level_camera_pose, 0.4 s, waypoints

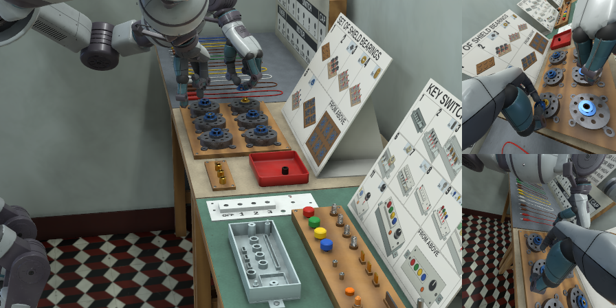R -100 633 1817, -1 100 -3, 42 3 91, 43, tips 21 15 148, 21 103 152, 9 54 93. L 30 649 1944, 0 100 0, -71 0 71, 6, tips 24 -38 134, 27 -74 136, 8 -55 83. Base. Camera 707, 0 40 92, 100 1 0
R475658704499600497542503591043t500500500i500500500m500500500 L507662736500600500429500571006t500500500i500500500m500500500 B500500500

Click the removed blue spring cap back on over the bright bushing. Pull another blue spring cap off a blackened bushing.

R469659700498600496535505594066t503484505i500515503m500500499 L509665731500600500429501571000t501495498i500503499
